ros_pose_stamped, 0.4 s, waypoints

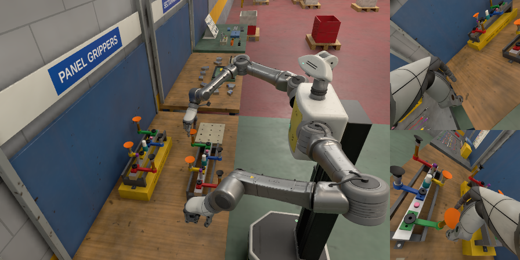R 680 -165 193, 0 -1 -100, 31 95 -1, 41, tips 12 11 134, 16 90 136, 7 47 80, -11 43 71. L 503 551 333, 0 0 -100, -98 20 0, 26, tips 14 -21 134, 16 -80 136, 7 -47 80, -11 -44 71. Base. Camera 372 1093 1134, 18 -79 -58, -98 -19 -5
right_pose: {position: {x: 0.6798, y: -0.1645, z: 0.1927}, orientation: {x: 0.155, y: 0.988, z: -0.006, w: 0.002}}
right_gripper: {position: 0.0411}
right_thumb: {thumb_x: 0.0121, thumb_y: 0.0112, thumb_z: 0.1336}
right_index: {index_x: 0.0160, index_y: 0.0900, index_z: 0.1355}
right_middle: {middle_x: 0.0070, middle_y: 0.0470, middle_z: 0.0796}
right_ring: {ring_x: -0.0110, ring_y: 0.0434, ring_z: 0.0708}
left_pose: {position: {x: 0.5027, y: 0.5514, z: 0.3328}, orientation: {x: 0.632, y: -0.775, z: -0.001, w: 0.000}}
left_gripper: {position: 0.0262}
left_thumb: {thumb_x: 0.0138, thumb_y: -0.0212, thumb_z: 0.1339}
left_index: {index_x: 0.0164, index_y: -0.0804, index_z: 0.1356}
left_middle: {middle_x: 0.0068, middle_y: -0.0468, middle_z: 0.0798}
left_ring: {ring_x: -0.0109, ring_y: -0.0437, ring_z: 0.0714}
base: {forward: 0.0000, left: 0.0000, turn_left: 0.000}

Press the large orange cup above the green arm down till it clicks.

right_pose: {position: {x: 0.6707, y: -0.1906, z: 0.2124}, orientation: {x: 0.155, y: 0.988, z: -0.004, w: 0.000}}
right_gripper: {position: 0.0414}
right_thumb: {thumb_x: 0.0123, thumb_y: 0.0109, thumb_z: 0.1336}
right_index: {index_x: 0.0160, index_y: 0.0901, index_z: 0.1355}
right_middle: {middle_x: 0.0069, middle_y: 0.0471, middle_z: 0.0805}
left_pose: {position: {x: 0.5024, y: 0.5515, z: 0.3329}, orientation: {x: 0.632, y: -0.775, z: 0.000, w: 0.000}}
left_gripper: {position: 0.0263}
left_thumb: {thumb_x: 0.0136, thumb_y: -0.0208, thumb_z: 0.1344}
left_index: {index_x: 0.0158, index_y: -0.0801, index_z: 0.1356}
left_middle: {middle_x: 0.0068, middle_y: -0.0466, middle_z: 0.0798}
left_ring: {ring_x: -0.0109, ring_y: -0.0439, ring_z: 0.0710}
